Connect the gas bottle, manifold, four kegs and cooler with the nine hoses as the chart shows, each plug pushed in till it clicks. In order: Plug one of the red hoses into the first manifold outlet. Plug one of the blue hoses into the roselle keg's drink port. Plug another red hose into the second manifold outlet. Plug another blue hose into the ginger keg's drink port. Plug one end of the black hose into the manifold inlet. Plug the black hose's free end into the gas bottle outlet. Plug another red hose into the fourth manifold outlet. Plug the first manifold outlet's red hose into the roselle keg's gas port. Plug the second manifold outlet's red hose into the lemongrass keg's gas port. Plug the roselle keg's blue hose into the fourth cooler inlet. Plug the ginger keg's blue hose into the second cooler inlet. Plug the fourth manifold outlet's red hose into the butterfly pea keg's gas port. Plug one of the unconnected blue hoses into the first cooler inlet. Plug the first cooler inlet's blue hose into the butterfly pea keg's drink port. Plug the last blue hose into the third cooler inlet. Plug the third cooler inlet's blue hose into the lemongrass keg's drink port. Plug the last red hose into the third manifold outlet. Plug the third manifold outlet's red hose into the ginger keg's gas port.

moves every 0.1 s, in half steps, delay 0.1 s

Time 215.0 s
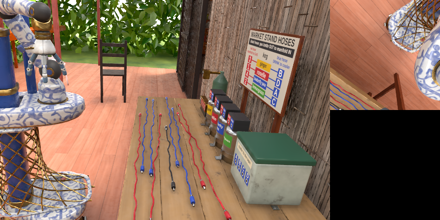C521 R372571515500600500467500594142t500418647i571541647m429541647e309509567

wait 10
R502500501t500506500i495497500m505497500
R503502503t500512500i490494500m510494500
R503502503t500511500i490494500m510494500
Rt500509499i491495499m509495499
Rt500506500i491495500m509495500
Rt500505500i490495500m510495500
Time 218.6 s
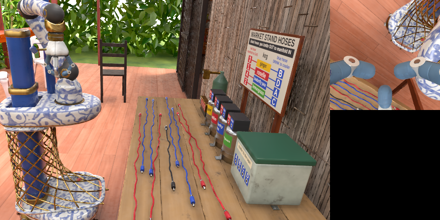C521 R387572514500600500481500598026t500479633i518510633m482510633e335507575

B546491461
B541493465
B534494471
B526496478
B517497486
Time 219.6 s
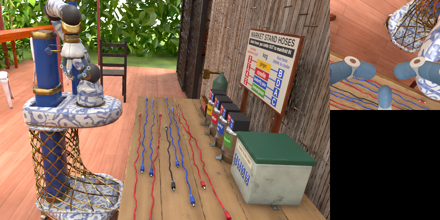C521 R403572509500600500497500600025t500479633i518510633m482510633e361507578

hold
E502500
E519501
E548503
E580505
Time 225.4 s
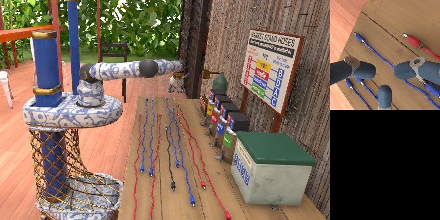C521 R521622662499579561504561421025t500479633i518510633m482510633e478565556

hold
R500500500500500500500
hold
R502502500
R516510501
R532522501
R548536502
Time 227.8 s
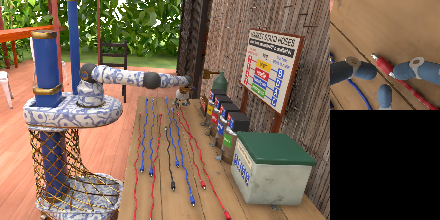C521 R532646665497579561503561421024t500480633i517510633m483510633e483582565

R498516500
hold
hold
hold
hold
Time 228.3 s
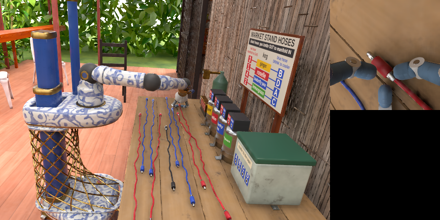C521 R532650666497579561503562421024t500480633i517510633m483510633e483584566

hold
R502498500
hold
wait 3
R498502500
R498504500
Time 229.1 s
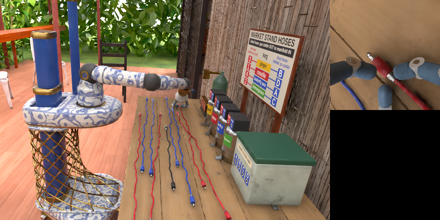C521 R532649666497579561503562421024t500480633i517510633m483510633e483584566

R500506500
R500504500
R500504500
R500504500
R500506500
R500500500
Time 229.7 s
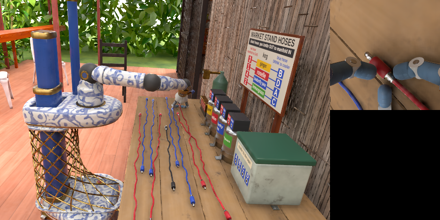C521 R532651666497579561503561421023t500480633i517509633m483509632e483585566

Rm500501500
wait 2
Ri501501500
Rm499501500
R500500502t500505500i496498500m504498500
hold
R500502502t500505500
Rt500504500i496497500m504498500
R500502500t500499500i496497500m504498500
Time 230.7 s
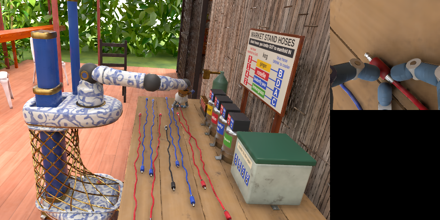C521 R532651666497579562503562421015t500485633i514508633m487508632e483585566

R500504500i498499500m504498500
Ri500500499m504498500
Rm504498500
Rt500502499i497499498m502499498
Rt500504498i494497497m504498496
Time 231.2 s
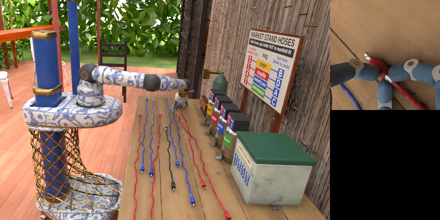C521 R532651666498579562503562421012t500484633i513507633m490506633e483585566

hold
hold
Rm505497496
Ri494497497m506497496
Rt500503499i493497496m507496495
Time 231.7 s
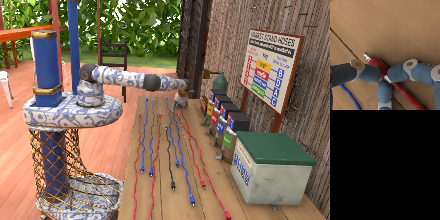C521 R532651666498579562503562421010t500486631i511506632m490505633e483585566

R500492500
R500474498t500504498i492496495m509496493
R500454494i491497495m510496493
R500446490i490496494m511496492
R500446488500508500500t500505498i489495493m511495493
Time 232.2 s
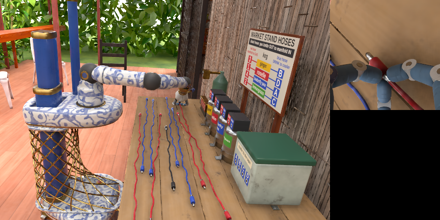C521 R532644665498579562503562421008t500488630i511505632m490505633e483580564

R500448490500526500500t500505498i488495492m512495492
R500452490502544500500t500505498i488495491m512494491
R498460492502554500500t500504499i487495491m513494491
R500468490502558500500
R504476486500558502500
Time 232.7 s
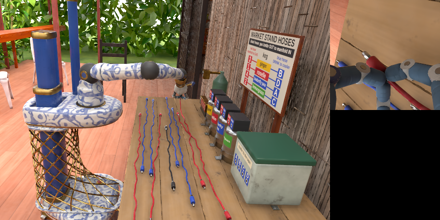C521 R532633663515579560481562424003t500492628i511503633m490503633e480565559

R507484482500558502500t500503500i487495491
R509488480500560502500m513495490
R509486480500560502500i486495490m514495490
R511486482500560500500e453420594
R515488482498560500500
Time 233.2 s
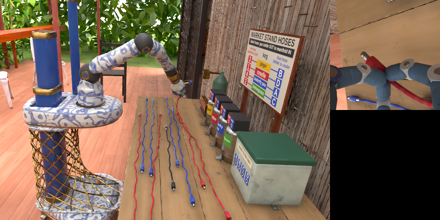C521 R535629657543579544444562445002t500493628i510503633m490503633e469534575

R517490479498562500500
R519496479500562500500
R523500481500562500500
R531508483498554500500
R538518487498540500500
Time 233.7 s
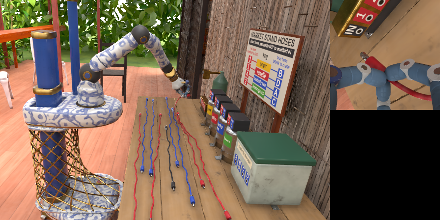C521 R542627650561578513423562486002t500493628i510503634m490503634e466530591

R540526491498524500500
R534526497498512500500
R522518499
R510510502
R502502500
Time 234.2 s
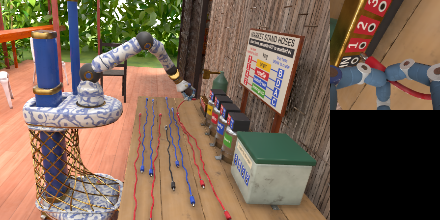C521 R550633649562579502421562497002t500493628i510503634m490503634e470537595

hold
Rt500503499m514494489
hold
hold
hold
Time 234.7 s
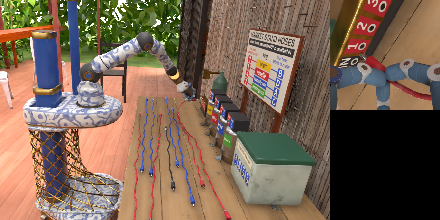C521 R550633649562579502422562497002t500493628i510503634m490503634e470537595

hold
R510512502
R520524503
R522528503
R516520501
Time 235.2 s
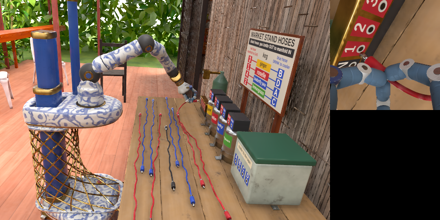C521 R553636649562579502421562497002t500493629i510503633m490503634e472540595

R512512504
R510508504i486495490
R508506504
R506504504
R506504504
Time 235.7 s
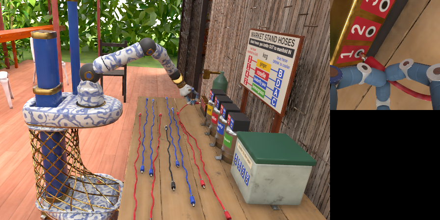C521 R556639650562579502421562497002t500493629i510502634m490503634e474544597

R506502504
R506498502
R504492502
hold
hold
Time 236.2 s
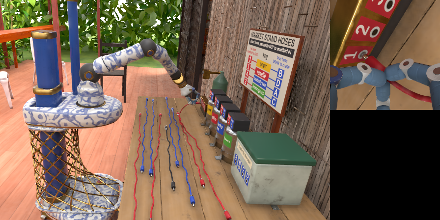C521 R557639651562579502421562497002t500493629i510503634m490503634e474545597

R502498500
hold
hold
R506498500t500504499
R510496500
R514496500m515494489
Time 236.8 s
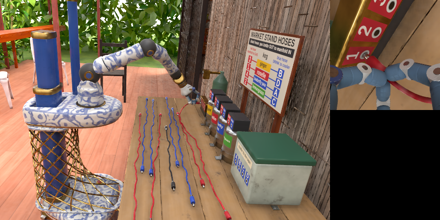C521 R558638651562579502421562497002t500494629i510503634m490503634e474545597

R518498499i485494489
R520500499t500503498
R520498497
R522500497
R524500497
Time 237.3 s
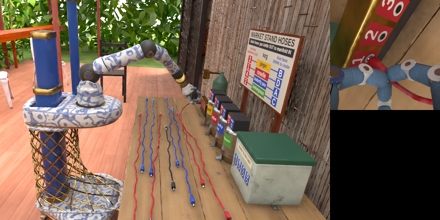C521 R560638651562579503421562497002t500495629i510505634m490505634e475547597

R520500497
R518498495t500502499
hold
hold
R508500496t500499500i487492490m513492490
R498500496t500492503i496497495m504497495
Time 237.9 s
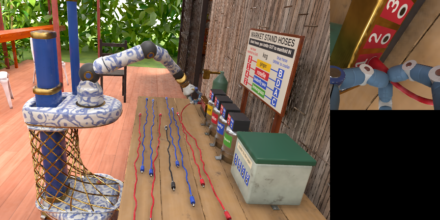C521 R561638651562579503421562497002t500496629i510506634m490506634e476548597

R496500496t500484505i507504498m493504498
R494500496t500482506i511507499m489507499
R492500498t500483505i512508500m489508499
R492500500t500492501i507504501m493504500
R494498500t500495500
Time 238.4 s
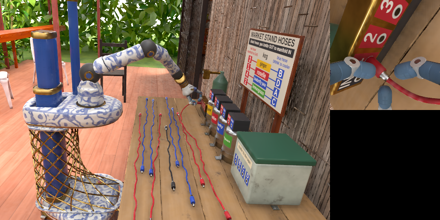C521 R559638650562578502422562497030t500477634i520511632m480512632e475546597

R494498498t500499498
R492492498t500501499m501500500
R492486500
R488474500
R484462499t500501500
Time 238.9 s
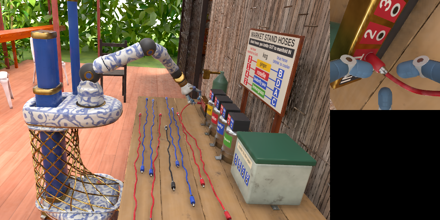C521 R557635650562578502422562497032t500475633i521512633m479512632e473543596

R468458491500492500500
R454464485500480500500
R449478480500462500500
R451492480500448502500t500503500i497499500m502499501
R455504479500442502500t500501499i497499499m502499499
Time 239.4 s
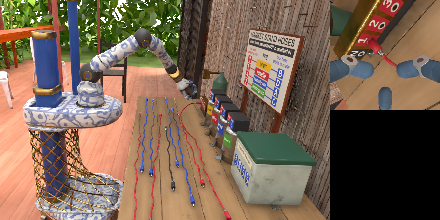C521 R547628648561578514424562482032t500476633i521512633m480512632e468532590

R459508479500440500500t500504498i494496497m505496497e490486432
R461510481500440502500t500500499i499499499m501499499e496500430
R463512481500440502500t500503499i496497498m504497498e507524408
R465512483500442500500t500500502i502501502m499501502e522564373
R465510481500442500500t500501500i498499500m502499500e527602351
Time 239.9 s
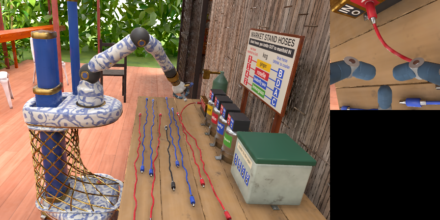C521 R536630644545579542443561445022t500480631i516509631m484509631e465530572

R467510479502440500500t500499501i502501502m498501502e522626357
R467510481504440500500
R465514483502440502500i502501501m498501501
R463518483502440502500
R464528485502442500500
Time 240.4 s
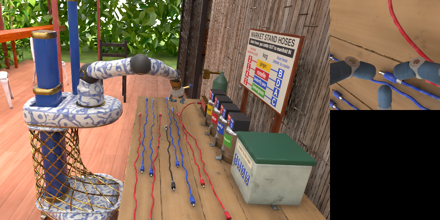C521 R525634640513579560483561423025t500479632i518510633m482510632e470563539

R468538485502448500500
R478542493500468502500
R490540496500488502500
R496524500
hold
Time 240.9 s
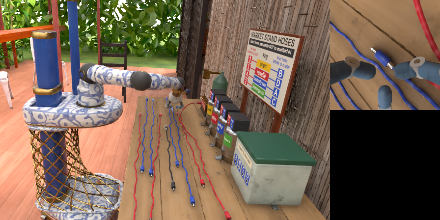C521 R520643638498578562503562422026t500479632i518510633m482510632e471577537

hold
hold
R498504502500484500500t500498500i502501500m498501500
R494508504500468500500
R494510508500460500500
R496508506498460500500
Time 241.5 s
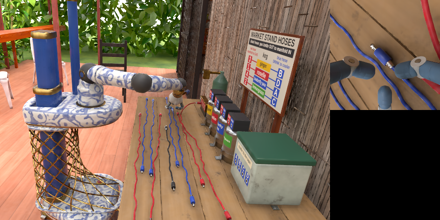C521 R519644638489578561514562423029t500477632i520511633m480511633e474582541

R496510506498460500500
R498512506500462500500
R498510504500462500500
R498512504498460500500
R500512504498460500500
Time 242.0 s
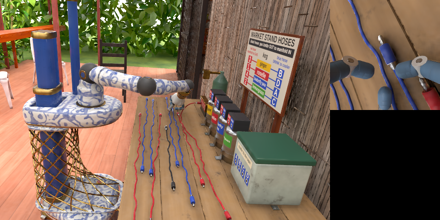C521 R517646639470578554538562432030t500477632i520511633m480511633e478586550

R500514504498464500500
R500518502500476500500
R498520502500494500500
R500514502498514500500
R500506504498530500500
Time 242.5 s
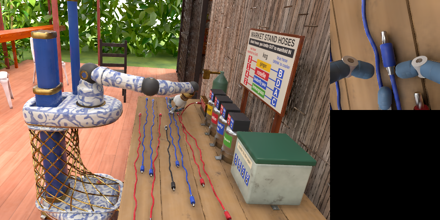C521 R517650640458579545553562442029t500477632i520510633m480511632e481589560

R500504506500538500500i500502500
R500504506502542500500m500502501
R500504506502542500500i500503500
R500504506502542500500
R500504506502540500500i499503501
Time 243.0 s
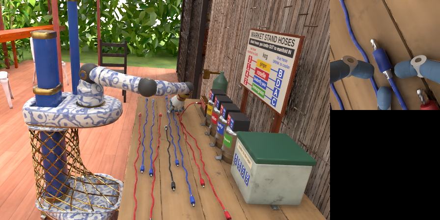C521 R518650642475579556531561427029t500477632i520510632m480510632e477586548

R500504506502540500500i499504501m500502502
R498504508502542500500m499503502
R498506506502540500500
R498506504504524500500t500505500i496499500m504498500
R498506502502510500500i496498500
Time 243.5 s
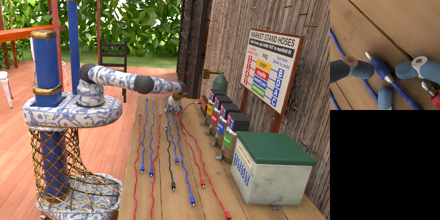C521 R519650643494580560507561421029t500477632i520511633m481511632e475581543

R498508502t500505500
Rt500504500i496498500m504498500
Rt500503500i496498500m504499500
Rt500503500i495499500
Rt500498500i495499500m504499500
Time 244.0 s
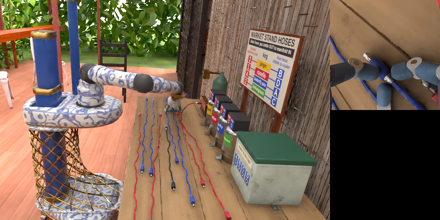C521 R519651643497579561504561421017t500483632i515508632m486507632e474580542

Ri496498500m504499500
Ri496498500
Ri501501500m504499500
Rt500503499i496499497m503499498
Rt500507497i492497494m507497495
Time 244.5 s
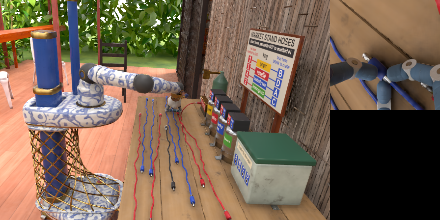C521 R519651643497579561504561421012t500481632i511505633m489505632e474580542

Rt500509495i488495492m510496492
Rt500508496
Rt500506498m511495492
Rt500503500i489495492m512495491
R498506502
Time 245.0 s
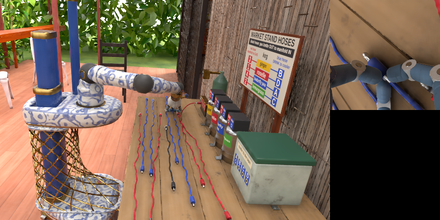C521 R519651643497579561504561421008t500487629i511505632m489504632e474581542

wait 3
Rt500501501i488496491m513496490
hold
hold
R500492498
R500476494
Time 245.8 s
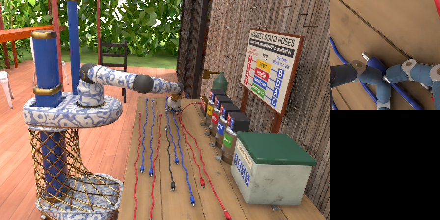C521 R519651643497579561504561421008t500487629i510505632m489504632e474580541

R500454490t500505499i489495492m511495492
R502440486500502500500i488495492m512495492
R503430478500512500500
R505422464500526500500t500505498i488494492
R512428432500538500500t500505498
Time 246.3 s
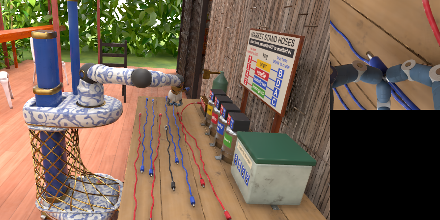C521 R519637639501579561499561421007t500488630i510505633m489504633e472573538

R521438401502546500500m513495491
R526446385502554500500t500503500i487495491m513496491
R526450383500558500500
R524450385500560502500
R524452387500560502500t500502500m514496491
